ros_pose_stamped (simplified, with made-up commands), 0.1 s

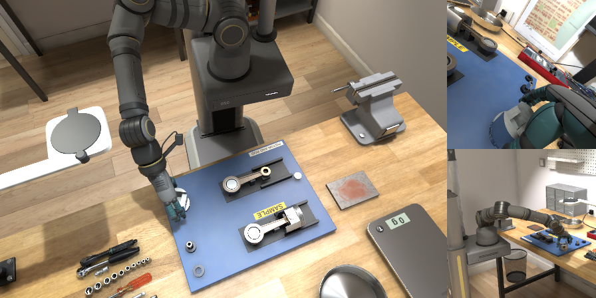R 471 -242 54, 0 15 -99, 100 2 0, 76, tips 12 -5 104, 21 83 106, 5 84 105. Base. Camera 764 -169 766, -50 10 -86, 23 97 -3
pose: {position: {x: 0.4706, y: -0.2416, z: 0.0540}, orientation: {x: -0.696, y: -0.714, z: -0.053, w: 0.053}}
gripper: {position: 0.0760}
thumb: {thumb_x: 0.0122, thumb_y: -0.0052, thumb_z: 0.1043}
index: {index_x: 0.0206, index_y: 0.0833, index_z: 0.1055}
middle: {middle_x: 0.0052, middle_y: 0.0835, middle_z: 0.1054}
base: {forward: 0.0000, left: 0.0000, turn_left: 0.000}

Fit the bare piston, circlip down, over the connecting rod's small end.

pose: {position: {x: 0.4706, y: -0.2404, z: 0.0526}, orientation: {x: -0.726, y: -0.687, z: 0.015, w: -0.015}}
thumb: {thumb_x: 0.0123, thumb_y: -0.0058, thumb_z: 0.1043}
index: {index_x: 0.0205, index_y: 0.0832, index_z: 0.1056}
middle: {middle_x: 0.0052, middle_y: 0.0837, middle_z: 0.1054}
base: {forward: -0.0001, left: -0.0001, turn_left: 0.000}
